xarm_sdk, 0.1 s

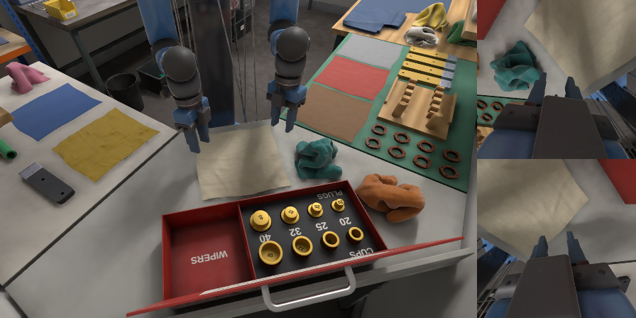R 468 -198 106, 17 3 -98, 71 -70 10, 40. L 483 47 113, 14 -6 -99, -87 -49 -9, 40. Base. Camera 969 -246 625, -61 19 -77, 32 95 -2
right.set_servo_cartesian([468.2, -198.3, 106.2, 173.9, -8.0, 46.1])
right.set_gripper_position(361)
left.set_servo_cartesian([483.1, 47.2, 113.1, -174.6, -7.2, -61.1])
left.set_gripper_position(360)
base.move(0.0, 0.0, 0.0)

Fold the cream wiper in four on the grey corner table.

right.set_servo_cartesian([443.5, -193.4, 94.0, 174.9, -5.6, 54.0])
left.set_servo_cartesian([461.6, 43.9, 100.1, -175.2, -5.7, -69.6])
